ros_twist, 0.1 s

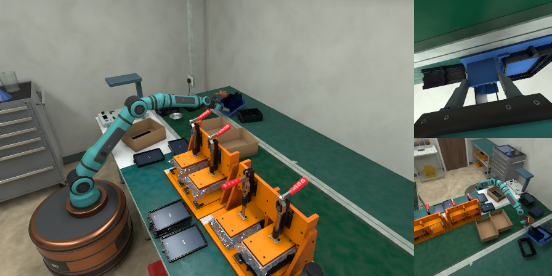R 1238 100 69, 89 -3 -45, 3 100 0, 66. Base. Camera 167 -1445 967, 42 73 -54, 86 -51 -1

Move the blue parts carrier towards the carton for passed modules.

twist: {linear: {x: -0.115, y: -0.002, z: 0.006}, angular: {x: 0.00, y: 0.16, z: 0.04}}
gripper: {position: 0.056}
cmd_vel: {linear: {x: -0.003, y: 0.000}, angular: {z: 0.00}}
